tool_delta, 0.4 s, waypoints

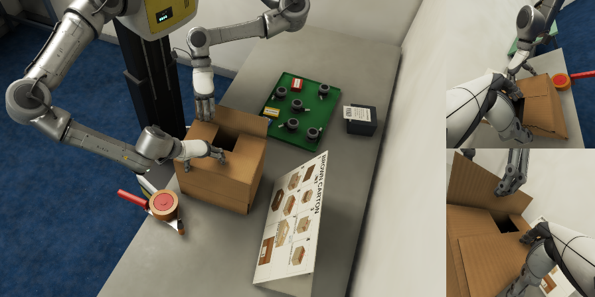R -77 975 668, 18 98 4, 95 -19 25, 103, tips 9 -10 133, 24 107 136, 7 113 135, -11 114 131. L -82 884 833, 0 100 0, -17 0 99, 73, tips 11 -4 134, 24 -94 135, 6 -94 135, -11 -95 131. Base. Camera 1992, -1 80 60, 100 1 0

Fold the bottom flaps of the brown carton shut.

R498495508504501500494t500500500i500492502m498496502 L523461516501500501462t501480498i499510499m500506499r500504500 B500500500
